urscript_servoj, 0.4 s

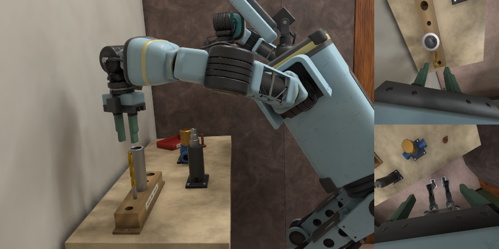R joints 152 20 -80 105 -55 101 -89, 363 -40 328, 0 0 -100, 0 -100 0, 110. L joints -2 111 41 89 108 -97 -88, 469 519 226, -1 1 -100, -98 19 1, 37. Torso joints 356. Base. Camera -49 1241 445, 42 -88 -22, -91 -41 -8
servoj([2.6606, 0.3539, -1.3958, 1.8386, -0.9608, 1.7567, -1.5519]) # right
rq_move(0) # right
servoj([-0.0343, 1.9413, 0.7085, 1.5481, 1.8767, -1.6879, -1.5407]) # left
rq_move(170) # left
set_torso([0.356])
set_base([0.000, 0.000, 0.0000])

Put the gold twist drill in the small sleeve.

servoj([2.6605, 0.3547, -1.3957, 1.8390, -0.9608, 1.7568, -1.5521]) # right
servoj([-0.0727, 1.9020, 0.6776, 1.5875, 1.8371, -1.6158, -1.5361]) # left
set_base([0.000, 0.000, -0.0001])
